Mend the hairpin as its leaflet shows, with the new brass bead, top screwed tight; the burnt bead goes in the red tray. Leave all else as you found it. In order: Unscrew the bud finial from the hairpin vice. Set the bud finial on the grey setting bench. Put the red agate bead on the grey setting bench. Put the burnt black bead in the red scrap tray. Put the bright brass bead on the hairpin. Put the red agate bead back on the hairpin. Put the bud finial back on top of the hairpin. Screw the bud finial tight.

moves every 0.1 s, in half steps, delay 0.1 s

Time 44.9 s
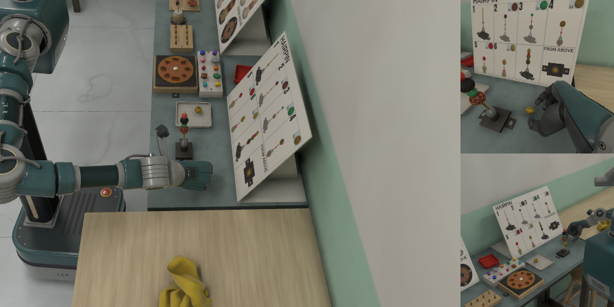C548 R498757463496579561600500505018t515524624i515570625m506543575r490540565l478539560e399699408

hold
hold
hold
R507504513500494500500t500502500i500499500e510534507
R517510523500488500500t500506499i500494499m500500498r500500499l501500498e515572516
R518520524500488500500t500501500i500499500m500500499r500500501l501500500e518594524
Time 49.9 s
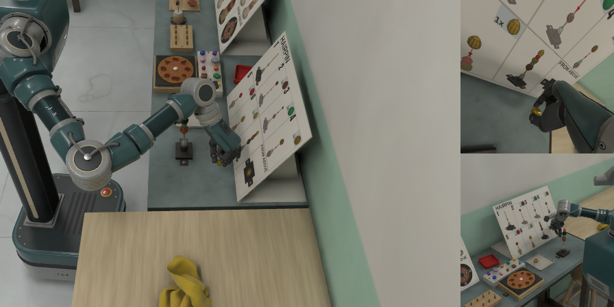C548 R514753470481596480595512470005t515533624i516561625m507545563r490543556l478541551e437715430

R492500497462512509500m500499503r500499502l501500502e542462526
R489500491462514509500i501494498e541454525
R486502491462514509500t501504499i501495499e539458529
R485502490462514506500m499500502r500500501l500499501e536458529
R483502491463512508500t500504499e535456530
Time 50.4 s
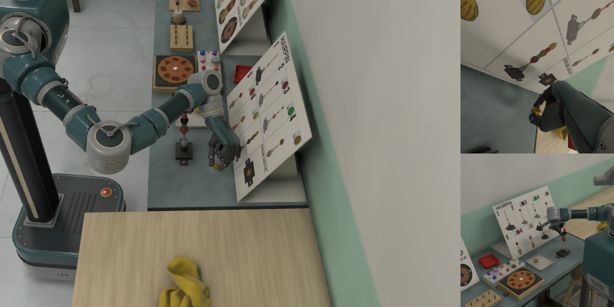C548 R512753466471583452590506456005t516533625i516562626m507544566r490542559l479541553e448707437

R483506491463512508500m500500501e537462539
R486508491462512509500e537466545
R487520493469510508500e530474540
R489534494482506504500e522486532
R490540496r500499501e511496517
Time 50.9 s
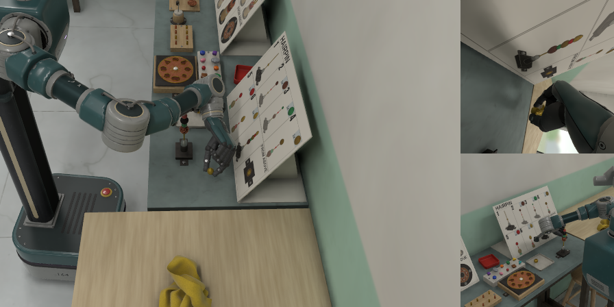C548 R508756463461564434585497447005t516533625i516562626m507544567r490542559l478540554e456698446

R494534500m500500501e508502514
R493534498e504504507
R492536500e504504507
R500500500500500500500e500504500
hold
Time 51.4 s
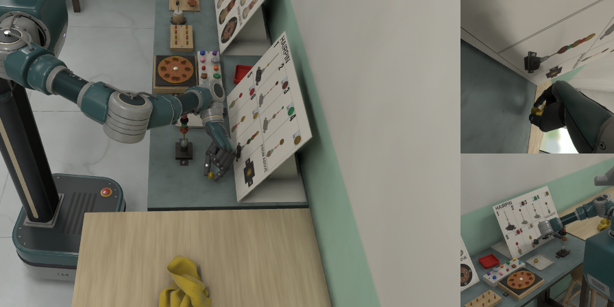C548 R509759463462565434584494446005t516533625i516562626m507544568r490541560l478540554e459695449

hold
R497500500499500501500
hold
R496494501
R496474501501498501500e497474491
R494446500504496499500e496444487
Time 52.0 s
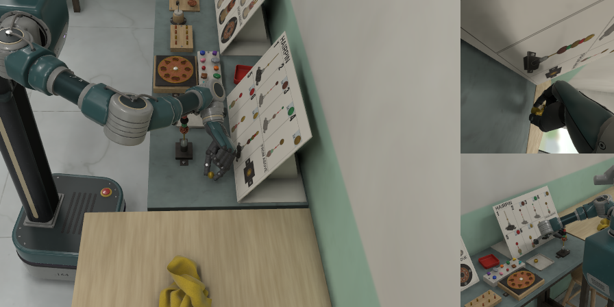C548 R509758462461564434584495446005t516533625i516562626m507544568r490541560l478540554e458696449

R491412503507494499500
R487392501510492499500e483384486
R476390498510490499500e471374481
R461394494510486499500e454398464
R435418490507476502500t500506498i500494498m500500499r500501499e436442439
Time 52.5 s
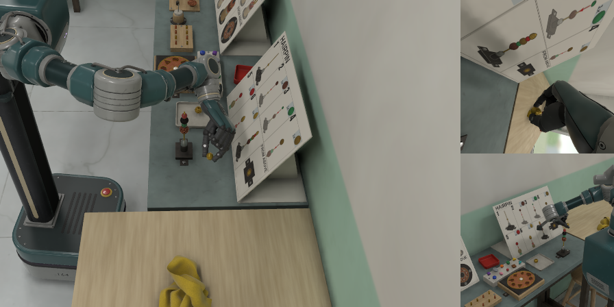C548 R506736462467569436588497452005t516533625i516562626m507544568r490541560l478540554e454673445

R417440486501466501500t500505498
R404464484500462500500i501494498
R406486486499462501500t500507498i501493498m500500499l500501499
R421520487496470501500i501492498m500500498r499500498
R444552490493478501500t501509498m500500497r499501498l500501498
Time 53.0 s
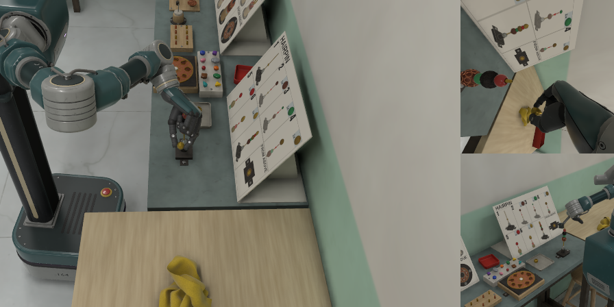C548 R486725458487570430598499480005t515533624i515561625m507544567r490542559l478541553e435664427

R472588497493488501500t501508498m500501498r500501498
R490608498492492500500t501505499i501496499e528558506
R497612500492496500500t500504499m500500502r500499501l501499501e538560513
R497602500492496500500r500499502l501499502e536556518
R497584500t500505499i501494498
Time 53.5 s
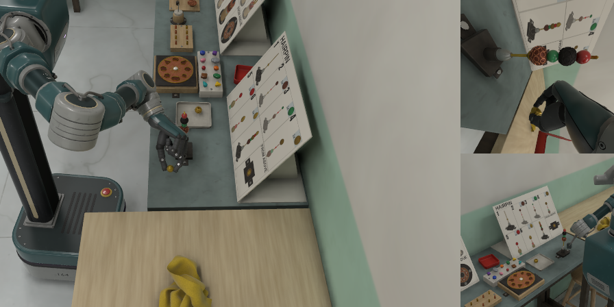C548 R481748456493565424599498489005t516533624i516561626m507545565r490542558l478541552e437675426

R497568503t500504499i500495498
R497546503t500505499
R499530501t500505499i500496499m500500501r500500501
R499518501l500500501
R499512501
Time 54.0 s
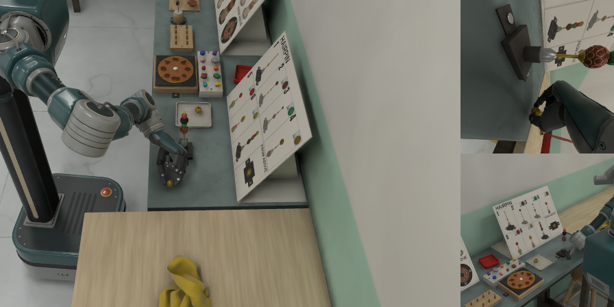C548 R481762456494564423599498490005t516533624i515561625m507544567r490542560l479540554e442684429

R497506503t500504499
R497504503
hold
R499500501
hold
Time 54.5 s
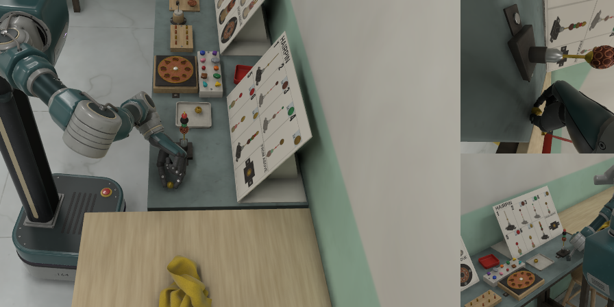C548 R481763456494564423599497490005t514533624i515562626m507544567r490542560l478540555e443685430

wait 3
R499500501
R499502501
hold
Rt503504499i501494499
Rt503505498i501493498
Rt503507498i501492498m499500499r500500499l500500499
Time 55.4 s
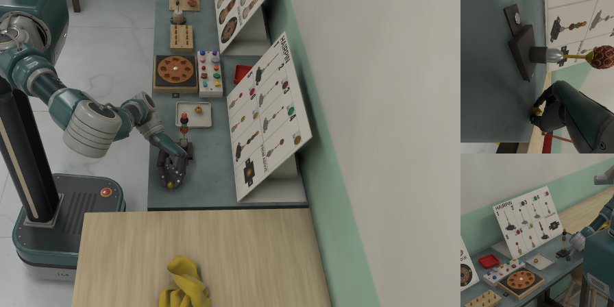C548 R481763456494564423599498490005t514533624i515562626m507544567r490542560l478540555e443685430

Rt503508498i501492497m500500498r500500498l500501498
Rt502504499i501496499m500500499r500500499l500500499
R499500501500502497500t500500501i500501500m500500501r500500501l500500501
R499498501t500499500i500502500
Rt500498500m500500501
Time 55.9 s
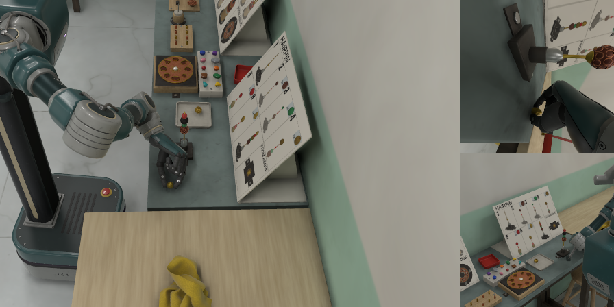C548 R481763456494564423599497489005t514533624i516562626m507544566r490542559l478541553e443685430

Rt501497500i500502500
Rt500497500i499503500
Rt501492500i499507500m500500502r500500502l500500501
Rt501492500m500498504r500498503l500500502
Rt501495500i500503500r500498503
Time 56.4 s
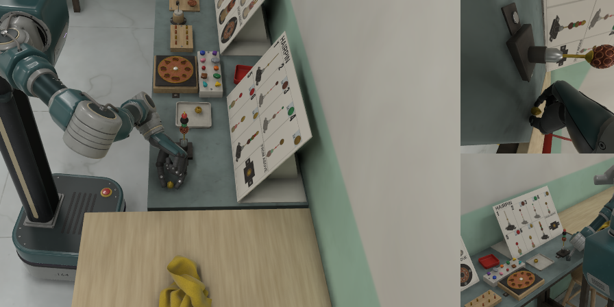C548 R481763456494564423599496489012t514528624i515566625m507544567r490542561l478541555e443685430

Rm500499503r500499503l500500502
R496488501t502499500m500500502
R491468503m499500502r500500502
R491446505503502497500t501500500m499501502l501499502
R493432513510504496500t500501500
